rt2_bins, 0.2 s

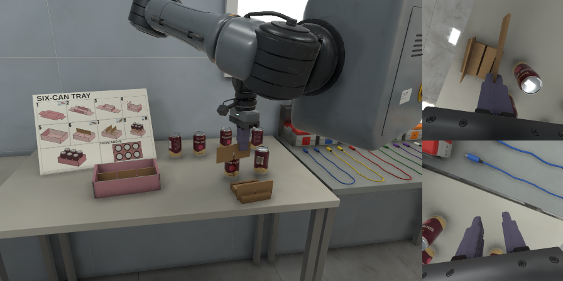R 339 -342 149, 1 0 -100, -100 -2 -1, 32. L 323 12 161, 0 0 -100, 97 -22 0, 2. Base. Camera -254 642 511, 70 -61 -36, -65 -76 2

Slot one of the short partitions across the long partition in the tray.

0 128 128 128 128 128 128 168 156 154 128 128 128 154 255 128 128 128
